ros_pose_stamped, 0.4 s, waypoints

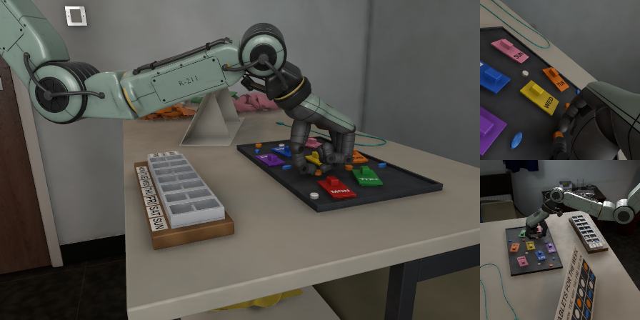R 728 -161 8, 0 0 -100, 99 13 0, 2, tips 22 40 129, 24 69 131, 8 52 89, -13 49 79. Base. Camera 448 -745 230, 20 94 -29, 98 -22 -3
pose: {position: {x: 0.7277, y: -0.1608, z: 0.0075}, orientation: {x: 0.660, y: 0.752, z: 0.001, w: 0.002}}
gripper: {position: 0.0018}
thumb: {thumb_x: 0.0222, thumb_y: 0.0399, thumb_z: 0.1291}
index: {index_x: 0.0245, index_y: 0.0694, index_z: 0.1312}
middle: {middle_x: 0.0078, middle_y: 0.0523, middle_z: 0.0893}
ring: {ring_x: -0.0132, ring_y: 0.0485, ring_z: 0.0792}
base: {forward: 0.0000, left: 0.0000, turn_left: 0.000}

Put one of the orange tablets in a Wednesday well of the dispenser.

pose: {position: {x: 0.7279, y: -0.1609, z: 0.0163}, orientation: {x: 0.660, y: 0.752, z: 0.001, w: 0.002}}
gripper: {position: 0.0000}
thumb: {thumb_x: 0.0231, thumb_y: 0.0446, thumb_z: 0.1262}
index: {index_x: 0.0254, index_y: 0.0635, index_z: 0.1284}
middle: {middle_x: 0.0077, middle_y: 0.0523, middle_z: 0.0853}
ring: {ring_x: -0.0132, ring_y: 0.0485, ring_z: 0.0752}
base: {forward: 0.0000, left: 0.0000, turn_left: -0.001}
